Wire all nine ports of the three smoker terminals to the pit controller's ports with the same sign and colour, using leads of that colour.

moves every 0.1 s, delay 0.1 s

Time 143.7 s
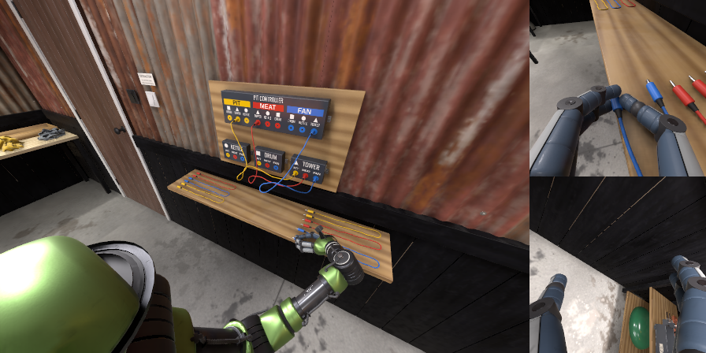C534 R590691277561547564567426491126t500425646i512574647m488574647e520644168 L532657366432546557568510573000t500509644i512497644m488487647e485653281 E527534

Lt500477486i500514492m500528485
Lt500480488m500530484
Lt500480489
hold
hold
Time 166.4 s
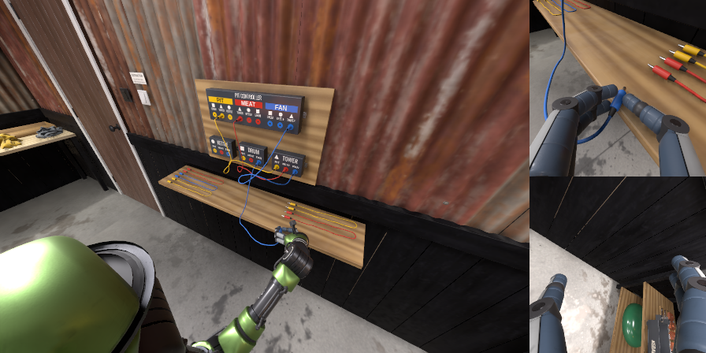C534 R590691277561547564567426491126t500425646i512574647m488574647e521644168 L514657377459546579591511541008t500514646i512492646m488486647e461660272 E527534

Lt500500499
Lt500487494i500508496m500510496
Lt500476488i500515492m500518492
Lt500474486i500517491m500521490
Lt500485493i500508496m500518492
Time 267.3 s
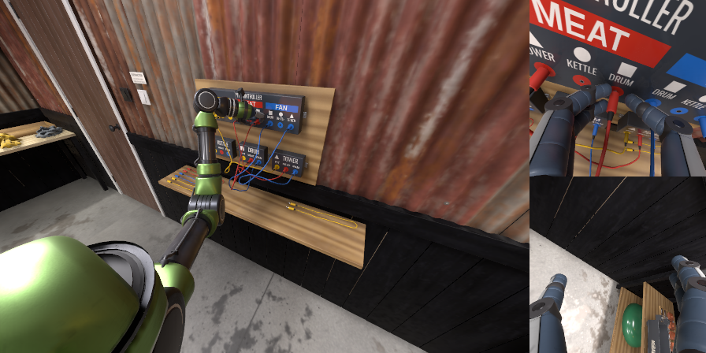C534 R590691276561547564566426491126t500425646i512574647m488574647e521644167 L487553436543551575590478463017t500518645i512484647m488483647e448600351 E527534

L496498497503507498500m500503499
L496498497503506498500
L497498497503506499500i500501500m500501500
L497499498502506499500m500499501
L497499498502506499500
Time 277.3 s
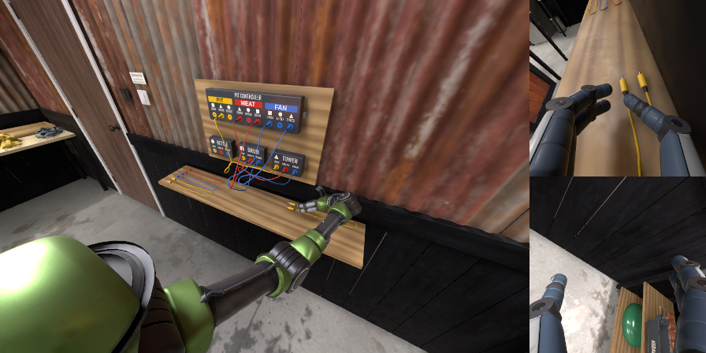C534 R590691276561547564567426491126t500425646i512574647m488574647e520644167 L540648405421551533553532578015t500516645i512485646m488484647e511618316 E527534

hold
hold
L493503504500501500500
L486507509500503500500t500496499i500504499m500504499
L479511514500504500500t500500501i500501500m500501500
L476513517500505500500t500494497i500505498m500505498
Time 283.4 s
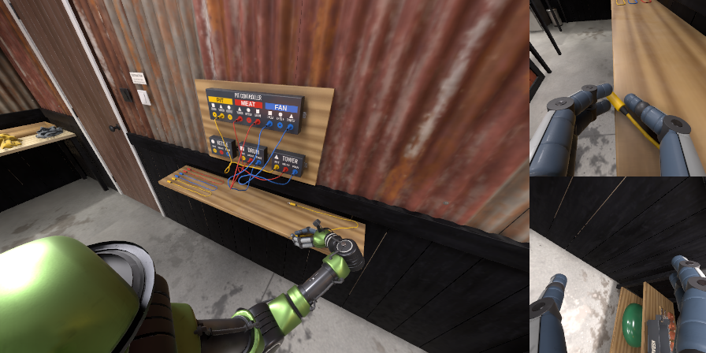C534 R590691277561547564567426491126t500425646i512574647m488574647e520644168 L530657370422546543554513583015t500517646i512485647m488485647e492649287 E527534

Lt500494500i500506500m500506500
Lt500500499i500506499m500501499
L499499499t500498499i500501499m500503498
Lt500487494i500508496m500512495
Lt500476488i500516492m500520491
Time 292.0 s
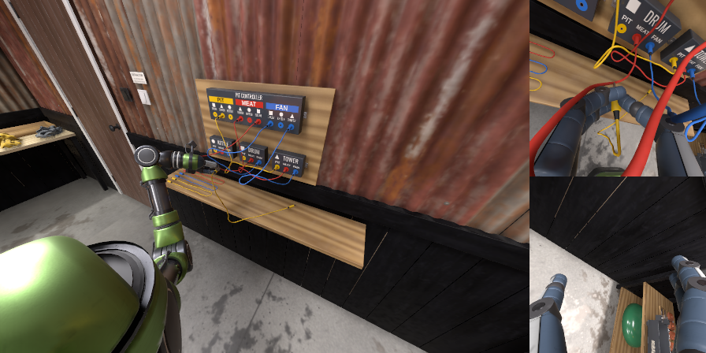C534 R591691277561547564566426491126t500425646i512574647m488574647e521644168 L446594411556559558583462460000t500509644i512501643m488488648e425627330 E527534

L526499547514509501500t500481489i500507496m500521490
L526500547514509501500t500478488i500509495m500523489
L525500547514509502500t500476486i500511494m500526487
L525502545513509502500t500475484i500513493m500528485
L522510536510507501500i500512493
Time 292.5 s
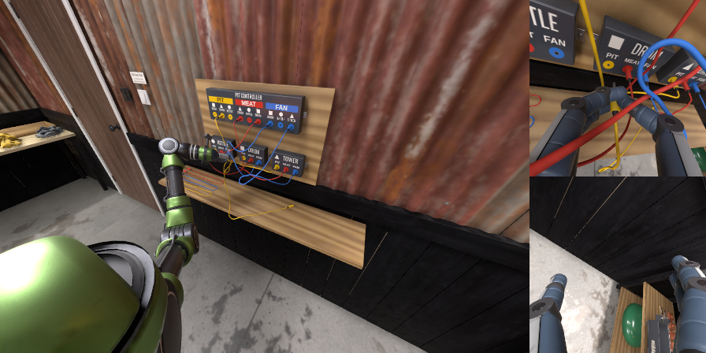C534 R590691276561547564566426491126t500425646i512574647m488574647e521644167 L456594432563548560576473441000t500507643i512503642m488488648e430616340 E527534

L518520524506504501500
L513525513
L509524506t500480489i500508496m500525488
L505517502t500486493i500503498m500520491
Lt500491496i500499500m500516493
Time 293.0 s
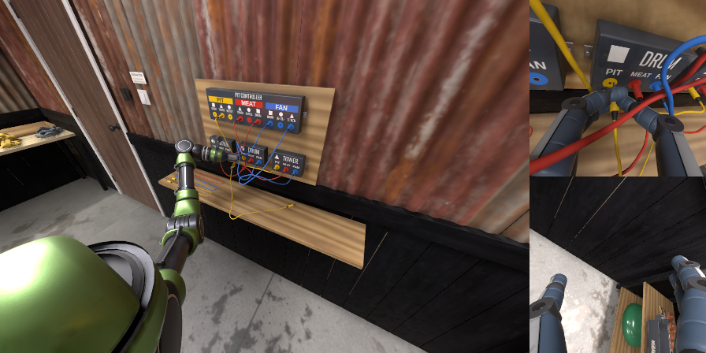C534 R590691276561547564566426491126t500425646i512574647m488574647e521644167 L463603441566545560573478436000t500507643i512503642m488487648e433615341 E527534

L501502499501500500500t500490496
Li500501500
hold
hold
L501497499498499501500
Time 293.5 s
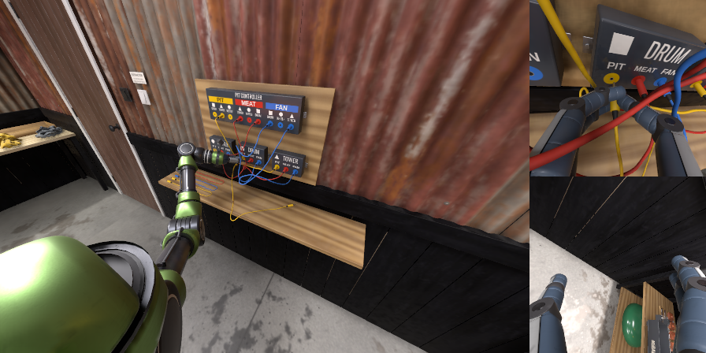C534 R590691276561547564566426491126t500425646i512574647m488574647e521644167 L463605442566544561573478436000t500507644i512501643m488487648e433615341 E527534

L502497500496497502500
L503496500495496502500
L503497500495496503500
L502497500495496503500
L502497500495496503500
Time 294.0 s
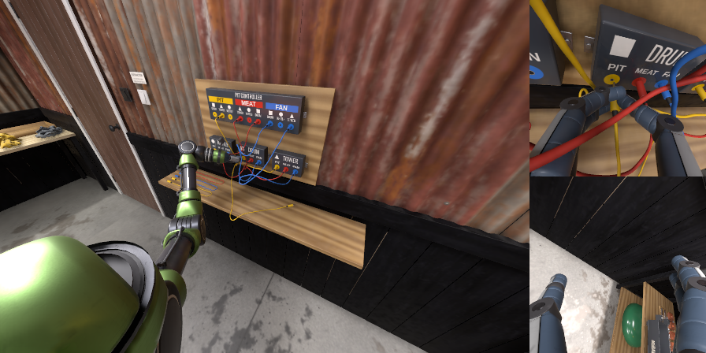C534 R590691276561547564566426491126t500425646i512574647m488574647e521644167 L464604442563549560576477440000t500507644i512501643m488487648e434615342 E527534

L502497500495495502500
L503497500496496502500
L503498501497497502500
L503499502
L503499503
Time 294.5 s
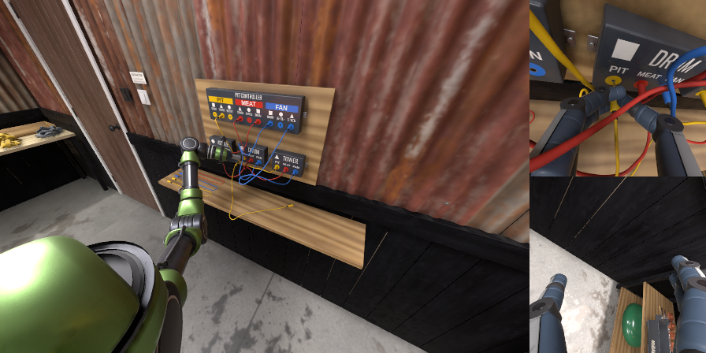C534 R590691276561547564566426491126t500425646i512574647m488574647e521644167 L464603443557555560580476446000t500507644i512501643m488487648e435614342 E527534

L503499503
L502498503
L502498502
L502498501
Lt500488494i500503499m500517493
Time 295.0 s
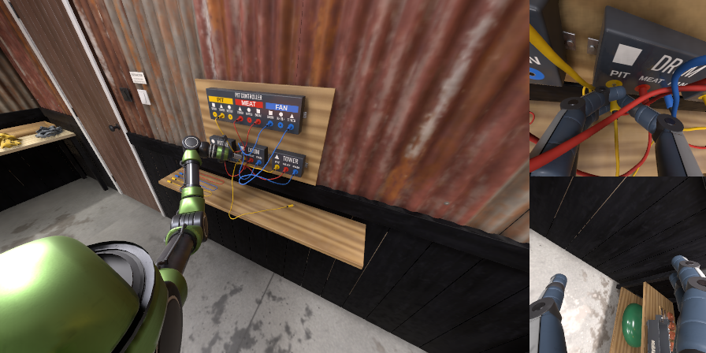C534 R590691276561547564566426491126t500425646i512574647m488574647e521644167 L465604445557556560581476446000t500507644i512501643m488487648e435612344 E527534

Lt500485492i500505497m500520491
Lt500482490i500508496m500522490
Lt500480488i500509495m500524488
L502499500t500474483i500514492m500530485
L503500503t500471480i500516490m500533482
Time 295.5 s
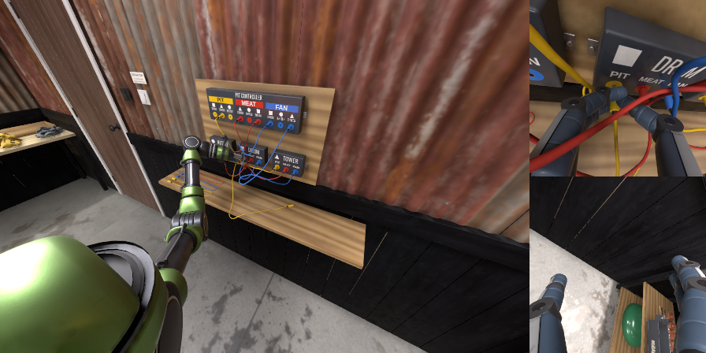C534 R590691276561547564566426491126t500425646i512574647m488574647e521644167 L465604445557556560581476446000t500506643i512502642m488487648e436612344 E527534

L505500505
L506500506
L506501505
L505501505
L506501505
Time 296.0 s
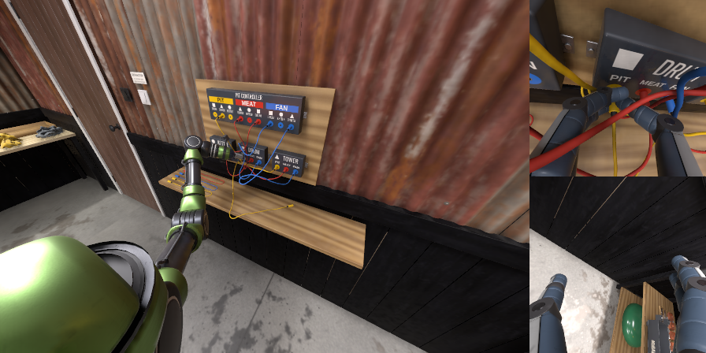C534 R591691277561547564566426491126t500425646i512574647m488574647e521645168 L466604446557556560581476446000t500505642i512504641m488487648e436611345 E527534

hold
hold
L505500505
hold
hold
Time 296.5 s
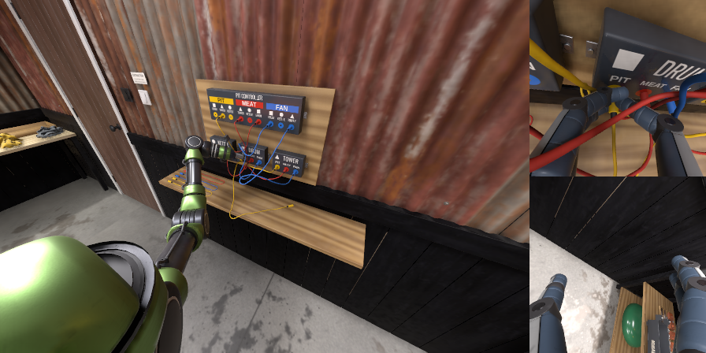C534 R591691277561547564566426491126t500425646i512574647m488574647e521645168 L467604447557556560581476447000t500505642i512504641m488487648e437611345 E527534

hold
L504500502
hold
hold
L501499499
L501499498
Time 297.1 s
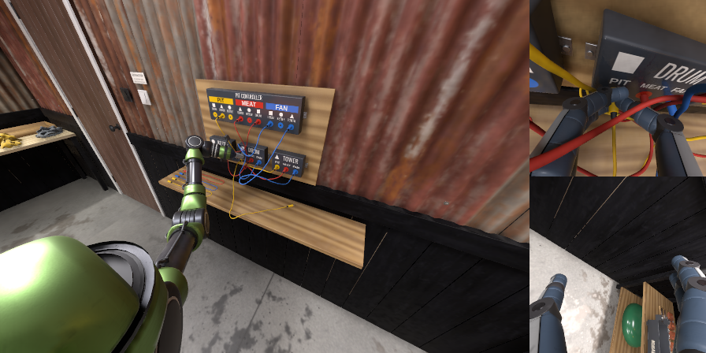C534 R591691277561547564566426491126t500425646i512574647m488574647e521645168 L467604447557556560581476447000t500505642i512504641m488487648e437611345 E527534

L500499497
L499499496
hold
Lt500475484i500513492m500532483
Lt500474483
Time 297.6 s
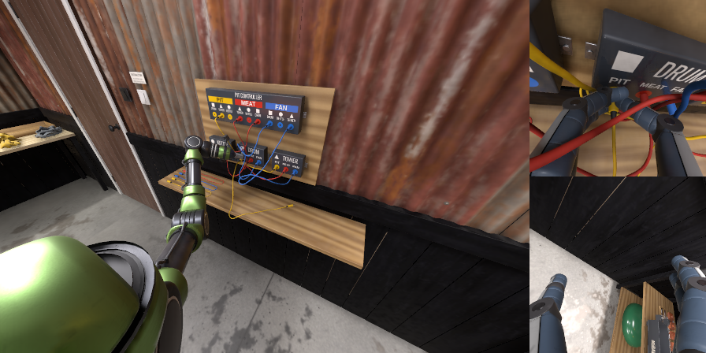C535 R590691276561547564566426491126t500425646i512574647m488574647e521644167 L466604446557556561581476446000t500505642i512504641m488487648e436611344 E527534

Lt500473482i500514491m500534481
hold
Lm500533482
Lt500481489i500507496m500526487
L499499496t500498498i500492502m500511494
Lt500510503i500482505m500499498
L497498494t500512503i500483505m500498498
L492493487t500512504
L486489479t500506502i500490503
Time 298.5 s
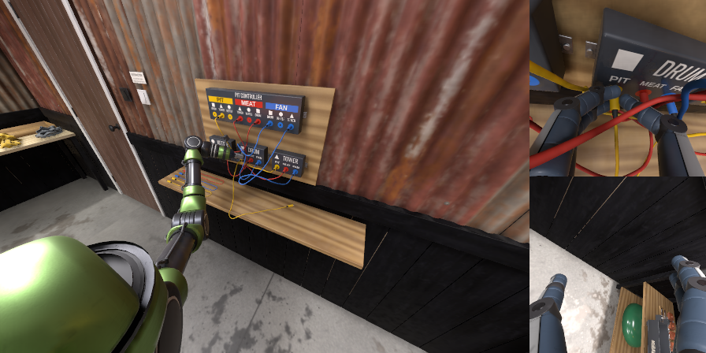C534 R590691276561547564566426491126t500425646i512574647m488574647e521644167 L466604446557556560581476446010t500515645i512490645m488484647e435612344 E527534

L479484470501499499500t500501500i500494501
L474482461501497499500i500495501
L471486450502492496500i500498500
L471491442503487494500t500499500i500501500
L472497435504482492500
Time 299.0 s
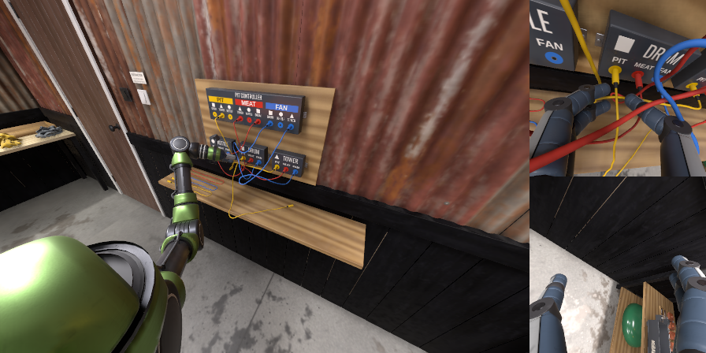C534 R590691276561547564566426491126t500425646i512574647m488574647e521644167 L456598431554554565583475451017t500517645i512482647m488484646e430625334 E527534

L475499432505481491500
L483502430506483492500
L494506430507487494500
L512511434507494498500
L529515441507501502500
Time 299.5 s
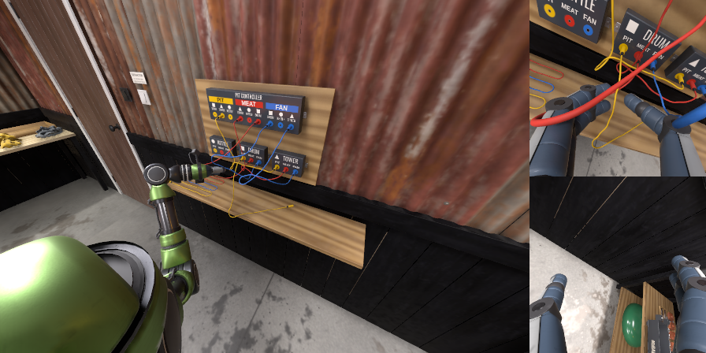C534 R591691277561547564566426491126t500425646i512574647m488574647e521644168 L448599403542542581590469470016t500517645i512484647m488484646e432647309 E527534

L543517450507508506500i500501499
L552519457506513508500
L556520461506515509500
L557520463506516510500
L557520464506516510500
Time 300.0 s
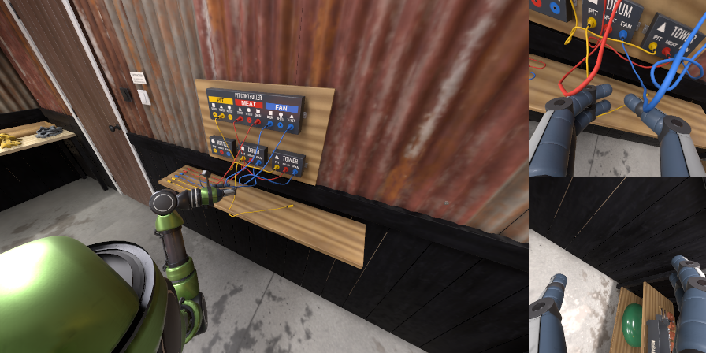C534 R590691277561547564566426491126t500425646i512574647m488574647e521645168 L467607383548539579588481456015t500517645i512485646m488484646e443656294 E527534

L557520464506516510500
L558520464505516510500
L557520464506516510500
L557520464506516510500
L557520464506516509500
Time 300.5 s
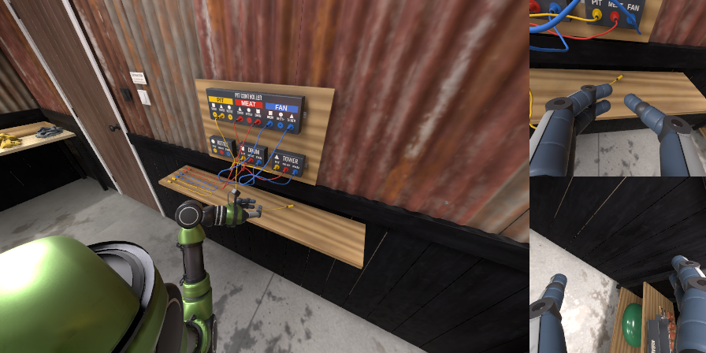C534 R590691277561547564566426491126t500425646i512574647m488574647e521644168 L492616368559540570577499436015t500517645i512485646m488484646e451659283 E527534

L557519463506516509500
L557520463505516510500
L557519464506516510500
L557519465506516510500
L556520464506516509500
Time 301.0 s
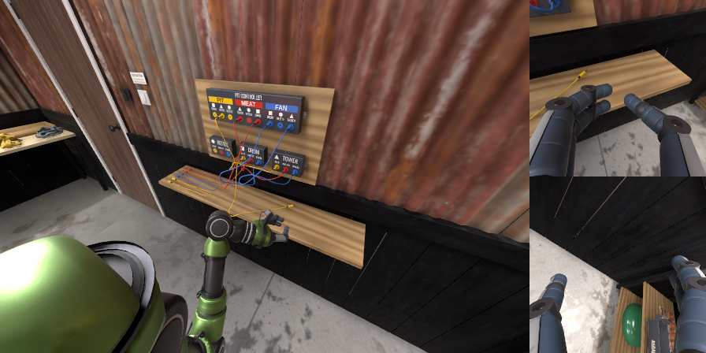C534 R590691277561547564566426491126t500425646i512574647m488574647e521644168 L517625352568544559559515421015t500517645i512485646m488484646e455660275 E527534

L556520464505516509500
L554519466505516509500
L550517469505514509500
L541514474505512507500
L531510480504509505500
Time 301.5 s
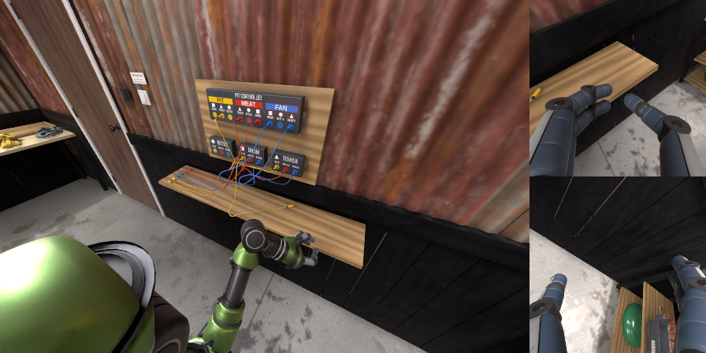C534 R590691277561547564566426491126t500425646i512574647m488574647e521644168 L540633338573549547537529412015t500517645i512485646m488484646e460660275 E527534

L518506488502506503500
L508502494
hold
hold
hold
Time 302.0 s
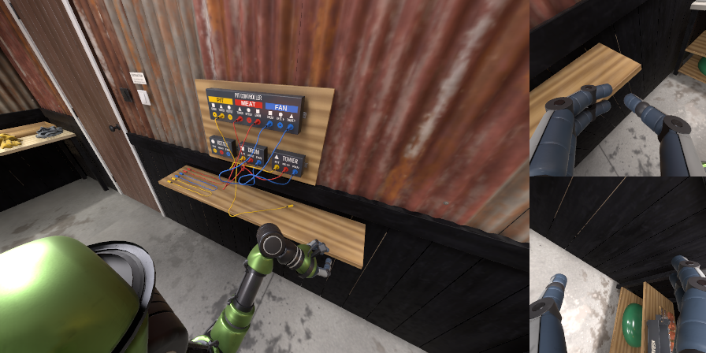C534 R590691277561547564567426491126t500425646i512574647m488574647e521644168 L546635333574551543530532410015t500517645i512485646m488484646e461660275 E527534

B501503500
B502511500
B504522500
B506534500
B508545500
B509554500
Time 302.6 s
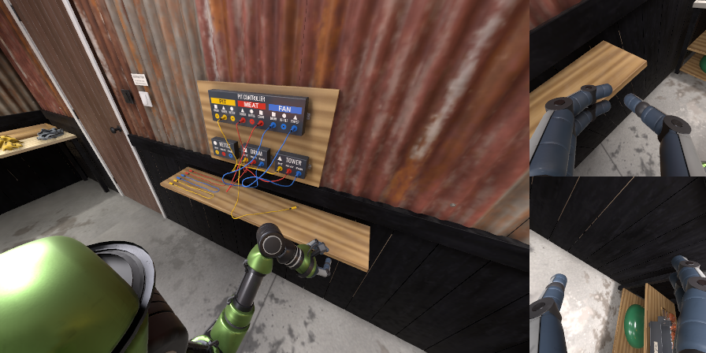C534 R589691277561547564567426491126t500425646i512574647m488574647e517645170 L546635334574551543530533410015t500517645i512485646m488484646e458660278 E527534

B511560499
B512564499
B512566500
B511566500
B511564500
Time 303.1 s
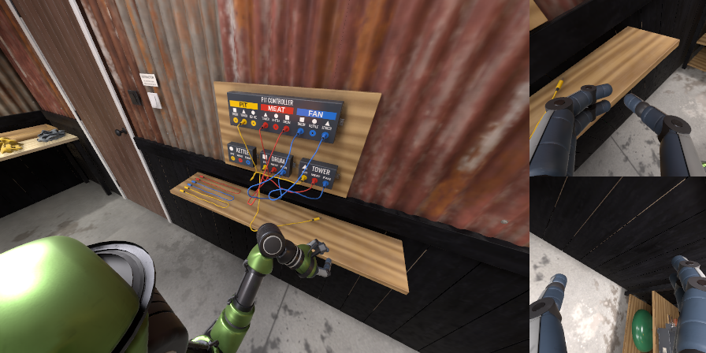C534 R590691277561547564567426491126t500425646i512574647m488574647e518644170 L546635333574551543530532410015t500517645i512485646m488484646e458660277 E527534

B511559500
B509552500
B507543499
B506533499
B504521500
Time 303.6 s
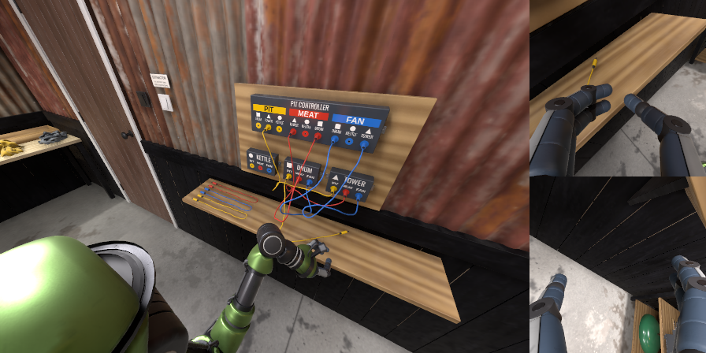C535 R591691276561547564566426491126t500425646i512574647m488574647e521644167 L547635333575551543530532410015t500517645i512485646m488484646e462660274 E527534

B502509501
hold
hold
hold
hold
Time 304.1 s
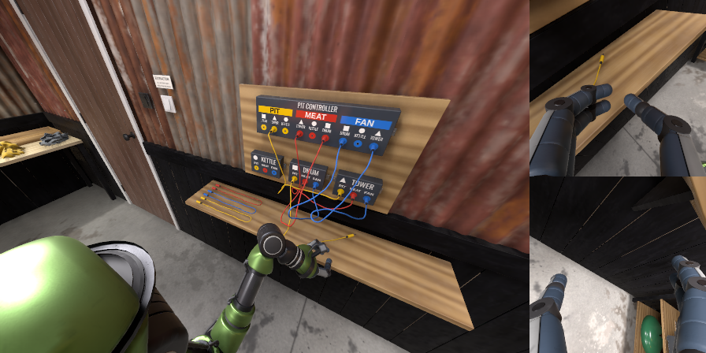C534 R590691277561547564567426491126t500425646i512574647m488574647e520644168 L547635333574551543530532410015t500517645i512485646m488484646e461660275 E527534

hold
L499496489501501500500
L501494478502502501500
L506502468505499498500
L512513467509494495500
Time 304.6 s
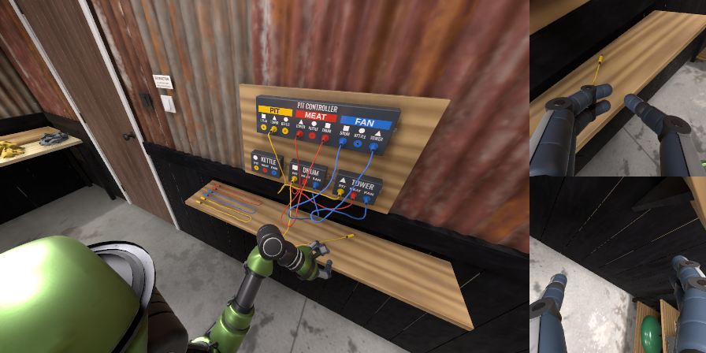C534 R590691277561547564567426491126t500425646i512574647m488574647e521644168 L547634329575551543529534410015t500517645i512485646m488484646e460660272 E527534

L519526478511490492500
L524532495511489491500
L529529518
L533523536
L534513550498501501500
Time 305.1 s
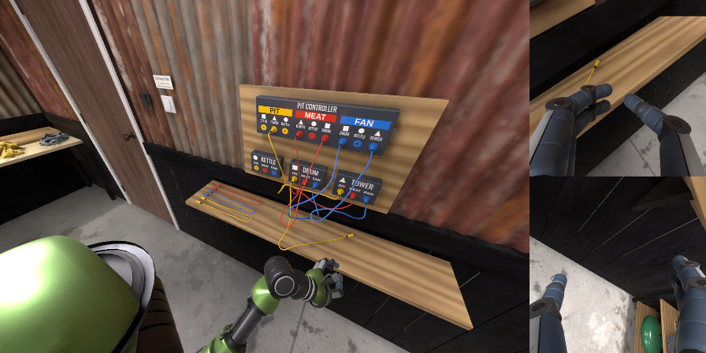C534 R590691277561547564566426491126t500425646i512574647m488574647e521645168 L555644325573538557542541419015t500517645i512485646m488484646e450661262 E527534

L533507555495504503500
L531501557493505504500
L529500556492506504500
L527499552493506504500
L525499547494505504500
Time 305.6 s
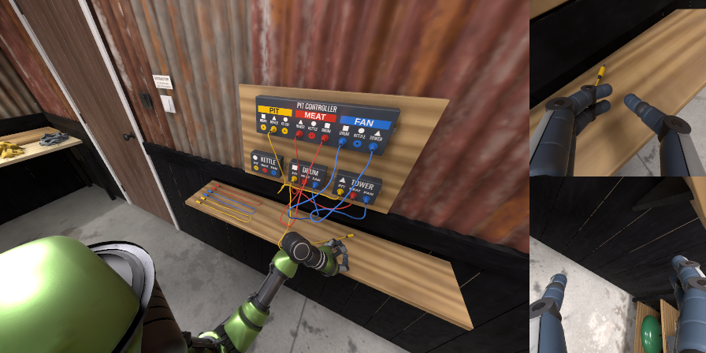C534 R590691277561547564567426491126t500425646i512574647m488574647e520644168 L570648349574544550536536414015t500517645i512485646m488484646e472657284 E527534

L520499538495504504500
L515499528496503503500
L509499516
hold
hold
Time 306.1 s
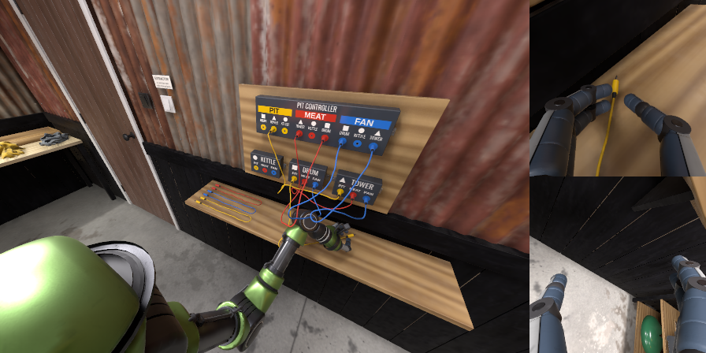C534 R590691277561547564567426491126t500425646i512574647m488574647e520644167 L578648363575551543530532410015t500517645i512485646m488484646e480651296 E527534

hold
hold
hold
L499500499
L500500499
L500500499
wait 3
L506503504
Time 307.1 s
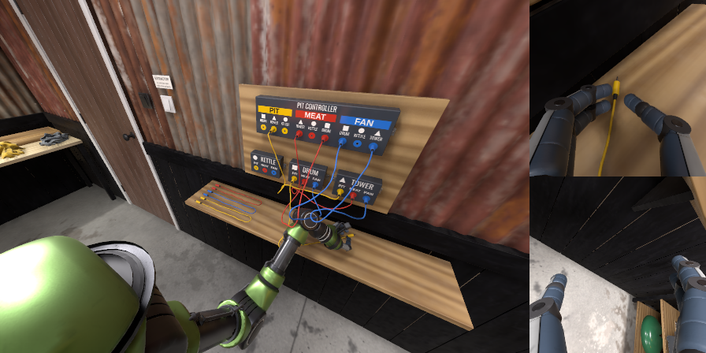C534 R590691277561547564567426491126t500425646i512574647m488574647e520644168 L578648363575551543530532410015t500517645i512485646m488484646e480651296 E527534

L513507509
L520510514500499500500
L523512516
L520514513
L514514508
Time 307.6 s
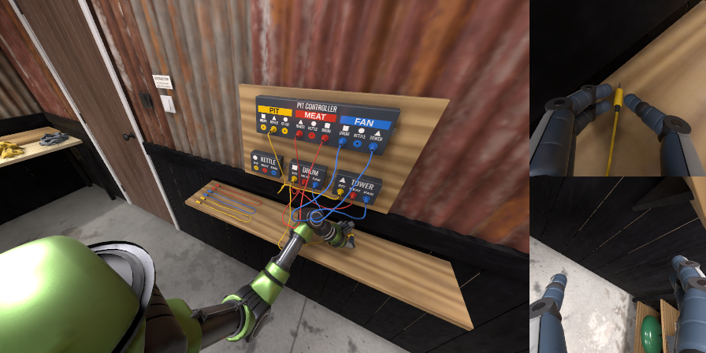C534 R590691277561547564567426491126t500425646i512574647m488574647e520644168 L586653369574551543531532410015t500517645i512485646m488484646e485647300 E527534

L506511503
L501506501
hold
L499501500
hold
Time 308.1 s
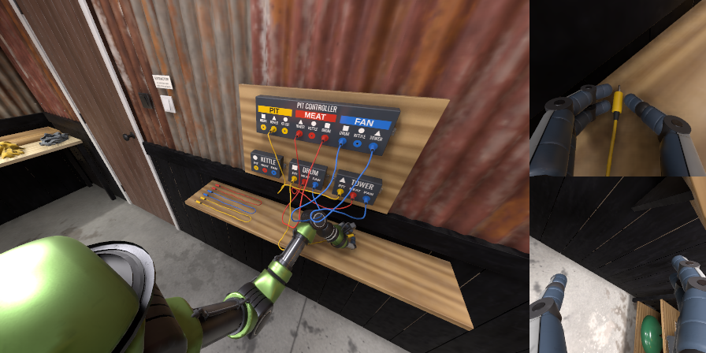C534 R590691277561547564567426491126t500425646i512574647m488574647e520644168 L588656370574551544531532410015t500516645i512485646m488484646e485647300 E527534

hold
Lt500495500i500504500m500504500
L499500500
L499499501t500495500m500504500
L499499501500499501500t500495500i500504500m500504500
L498499498500497501500t500501500m500499500
L497499495501494500500t500501500i500504501m500499500
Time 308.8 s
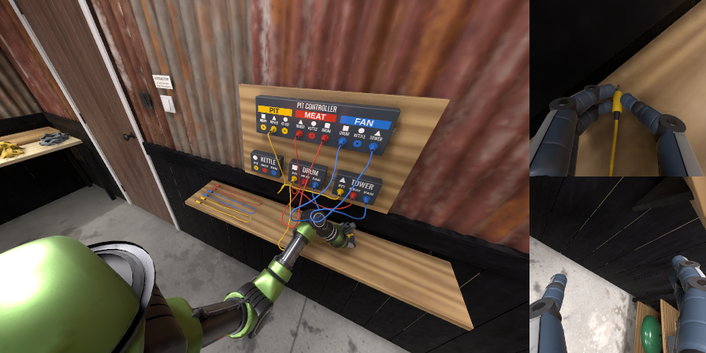C534 R590691277561547564567426491126t500425646i512574647m488574647e520644168 L587656370574551544531532411006t500511646i512490646m488488647e485647300 E527534

L495499491501490500500i500504501
L493499488501486499500i500505500
L492499485500483499500t500497499i500501499m500503499
L491500484500481499500t500493497i500503498m500506498
L491499484500481500500t500492497i500503498
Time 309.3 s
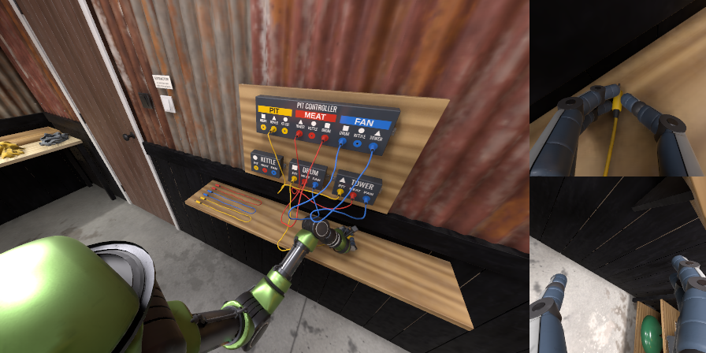C534 R590691277561547564567426491126t500425646i512574647m488574647e520644168 L585656366565551557547532418004t500511645i512494646m488487647e482652291 E527534

L491499484501481500500t500494498m500506498
L491499484501480500500
L491500484501480499500t500497499
L491499484500480499500m500507498
L491499485500481499500t500496499
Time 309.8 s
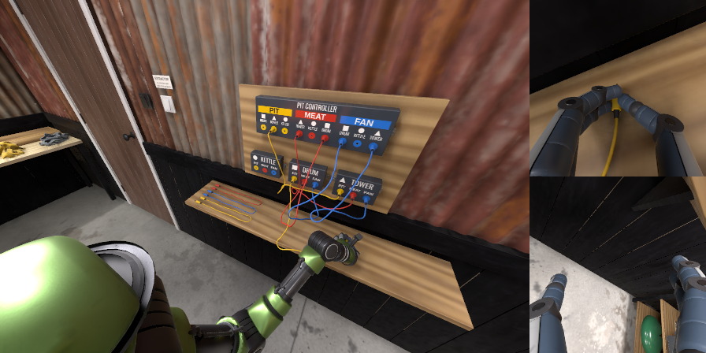C534 R590691277561547564567426491126t500425646i512574647m488574647e520644168 L581656361548550572567533433000t500509645i512497645m488487646e479655284 E527534

L492499485500481500500
L492499485501481500500
L492499484501480500500
L491499484501480499500
L491499484501480499500
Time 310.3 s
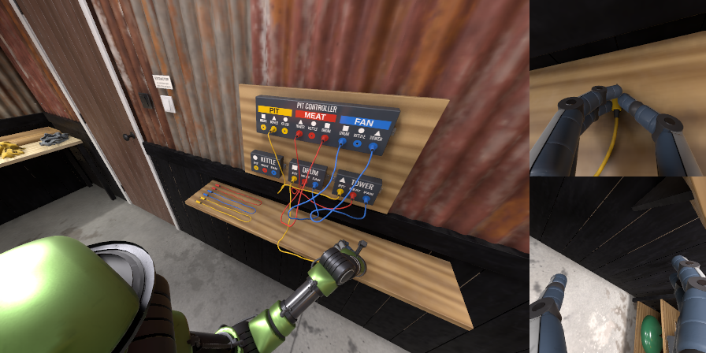C534 R590691277561547564567426491126t500425646i512574647m488574647e520645168 L577656354523550584584533457000t500509645i512497645m488488647e479656277 E527534

L492500485501480499500
L492500485501481499500
L492500485501481499500
L492500485501481499500
L492499485501480498500
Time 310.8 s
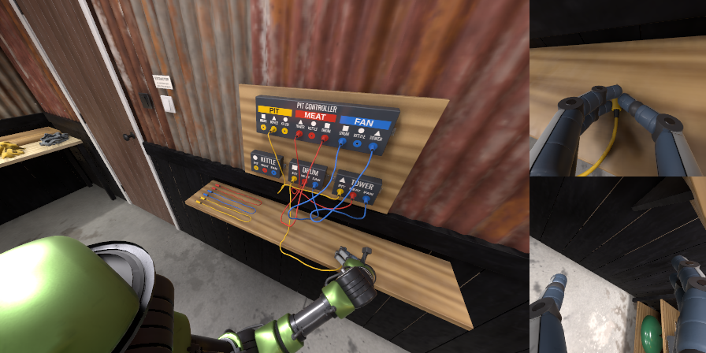C534 R590691277561547564567426491126t500425646i512574647m488574647e520644168 L573656348499548588593532484000t500509645i512497645m488488647e483655274 E527534

L492499485501480498500
L492499486501480498500
L492500486501480499500
L492500486500481499500
L493500487500482499500
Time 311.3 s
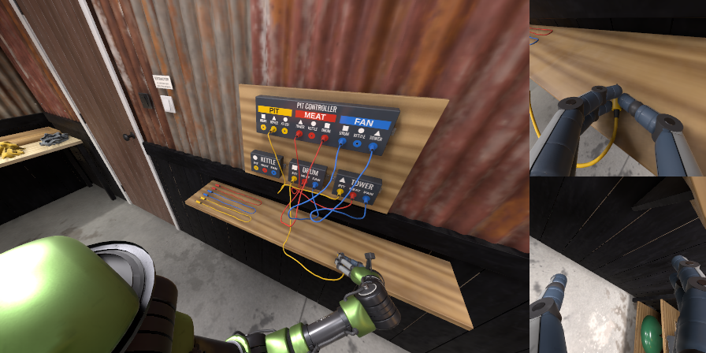C534 R590691277561547564567426491126t500425646i512574647m488574647e520644168 L569656342474547584595530512000t500509645i512497645m488488647e489653273 E527534

L493500487500483499500
L493500489501484499500
L494500490501486499500
L495500492500489499500
L496500494500492500500
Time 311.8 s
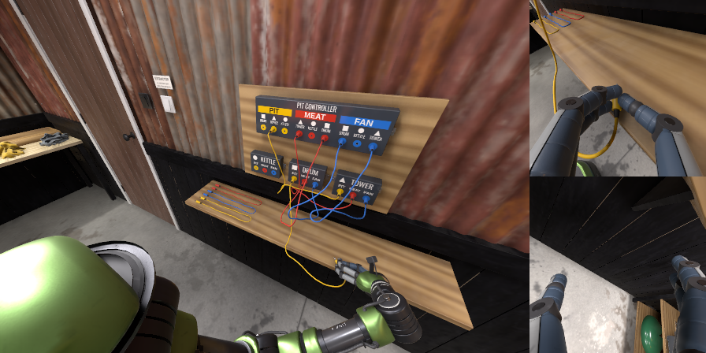C534 R590691277561547564567426491126t500425646i512574647m488574647e520644168 L567656338457547577590529533000t500509645i512497645m488488647e494651272 E527534

L497500496500495500500i500501500m500508497
L498500498t500497499m500507497
hold
Lt500496498
Lm500507497
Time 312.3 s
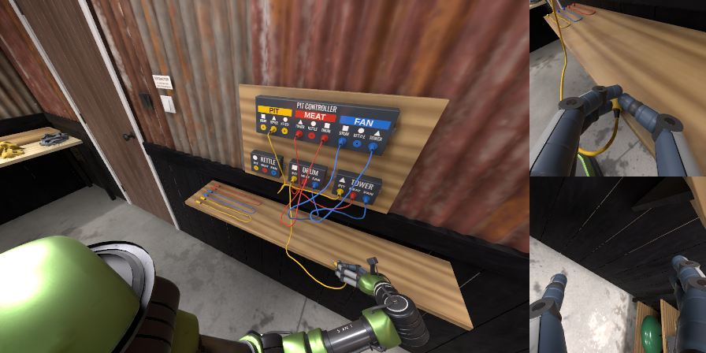C534 R590691277561547564567426491126t500425646i512574647m488574647e520644168 L566656336451547574587528540000t500509645i512497645m488488647e496650272 E527534

Lt500497499m500506498
L498500500502500497500t500499500m500502500
L498500499504500494500t500501500i500499500m500499500
L497501498506500492500t500502500i500497500m500498500
L497502498506500491500t500504500i500496500m500497499
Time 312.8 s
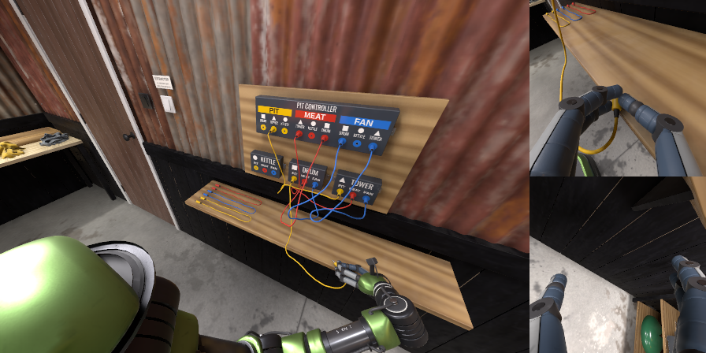C534 R590691277561547564567426491126t500425646i512574647m488574647e520644168 L565656336453547575588524541001t500510645i512497645m488487647e494651271 E527534

L497502498506500491500t500504500i500496500m500497500
L498500498505501492500t500503500i500497500
L498500499504501495500
hold
hold
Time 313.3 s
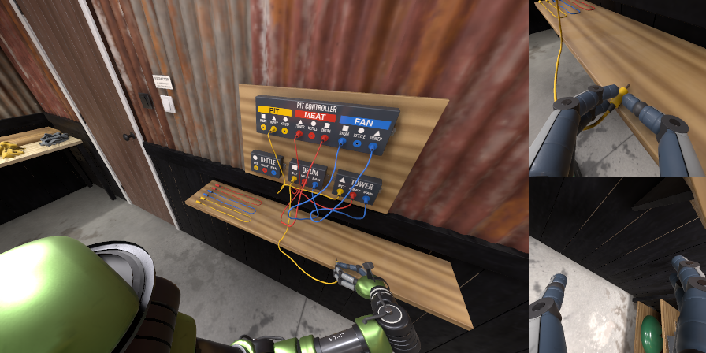C534 R590691277561547564567426491126t500425646i512574647m488574647e520645168 L565657335459546578590511541009t500514645i512492645m488483647e490653270 E527534

hold
hold
hold
L498499500
hold
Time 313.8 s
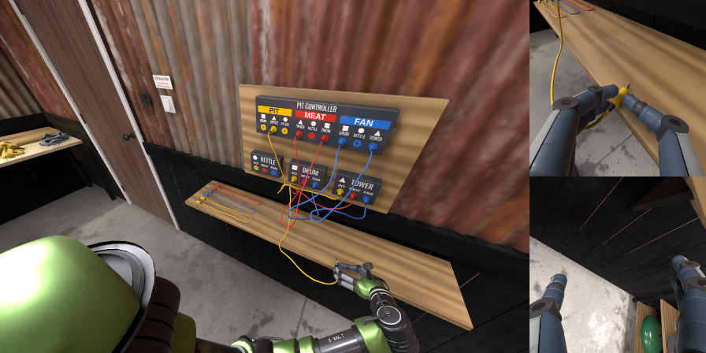C534 R590691277561547564567426491126t500425646i512574647m488574647e520644168 L565657335459546579591511541009t500514645i512492645m488483647e490653270 E527534

hold
hold
L500490498t500502500i500495501m500498500
L501482496i500494501
L506479487i500494501
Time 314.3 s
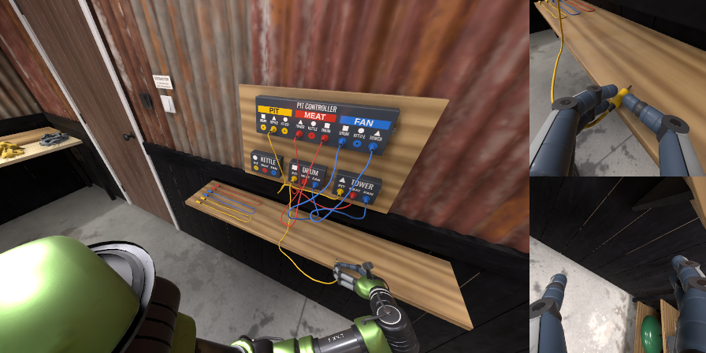C534 R590691277561547564567426491126t500425646i512574647m488574647e520645168 L565655335459546579590511541012t500515645i512490645m488482647e490653270 E527534

L510483479i500496501
L513488475m500502499
L511492478500499500500m500503499
L507496486i500499500m500503500
L503498493
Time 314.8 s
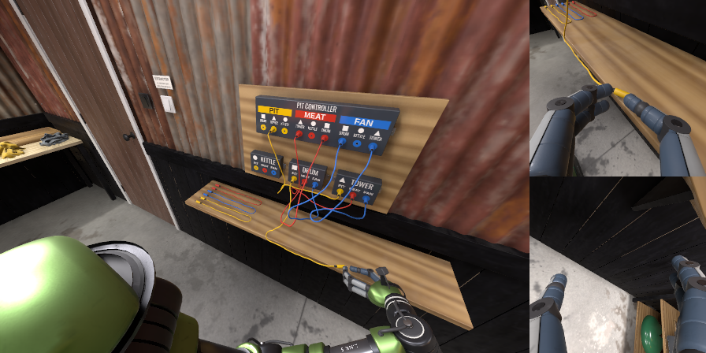C534 R590691277561547564567426491126t500425646i512574647m488574647e520644168 L570649327458546579590511542015t500516645i512485647m488484646e496650268 E527534

L500499498
hold
hold
L498500503498497501500t500503500i500497500m500497500
L498500507496494502500
L498499512494490504500m500498500
